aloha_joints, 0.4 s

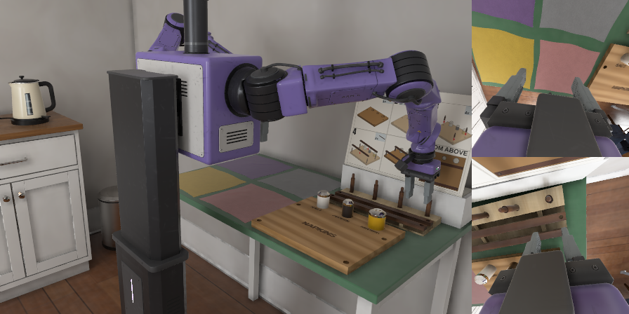R joints 108 48 39 80 -58 -55 36, 589 -378 105, 18 1 -98, 2 -100 0, 44. L joints 133 40 41 122 -51 -70 82, 418 171 212, 0 0 -100, 1 -100 0, 94. Torso joints 825. Base. Camera -561 -871 567, 62 72 -29, 76 -65 1
[2.313, 0.699, 0.707, 2.130, -0.894, -1.215, 1.434, 1.00, 1.889, 0.841, 0.682, 1.394, -1.010, -0.967, 0.624, 0.47, 0.825, 0.000, 0.000, 0.000]

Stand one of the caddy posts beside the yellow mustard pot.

[2.313, 0.700, 0.707, 2.131, -0.894, -1.215, 1.434, 1.00, 1.723, 0.725, 0.763, 1.122, -0.905, -0.941, 0.472, 0.43, 0.825, 0.000, 0.000, 0.000]
